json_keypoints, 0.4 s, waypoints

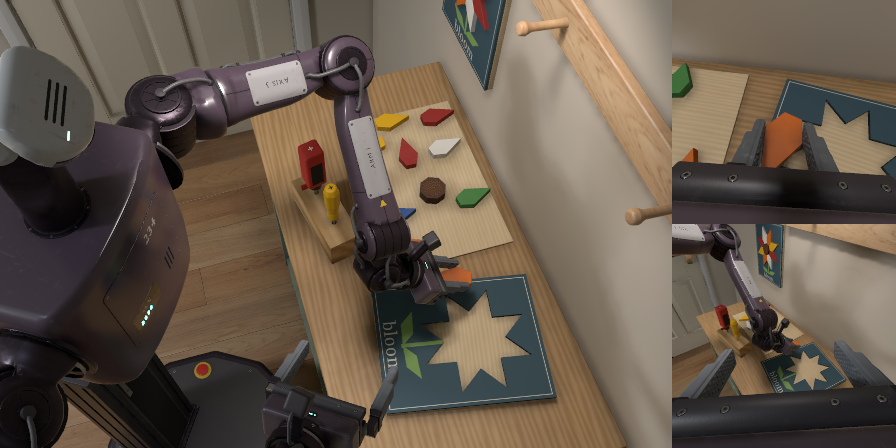R 424 -53 487, 14 91 -39, 99 -10 13, 110. L 540 306 105, 67 42 -61, 54 -84 0, 41. Base. Camera 525 -348 1340, -17 49 -86, 96 26 -4
{"right": {"points": [406.9, -162.5, 533.5, 359.7, -47.1, 477.9, 487.9, -59.5, 495.5]}, "left": {"points": [460.1, 254.5, 178.6, 556.2, 279.9, 104.9, 523.6, 331.1, 105.0]}, "base": [0.0, 0.0, 0.000]}

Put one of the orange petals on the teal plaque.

{"right": {"points": [406.9, -163.2, 533.7, 359.8, -47.8, 478.1, 488.0, -60.2, 495.9]}, "left": {"points": [457.2, 193.1, 150.2, 554.6, 202.7, 76.3, 536.8, 250.5, 76.6]}, "base": [-0.3, -0.4, 0.000]}
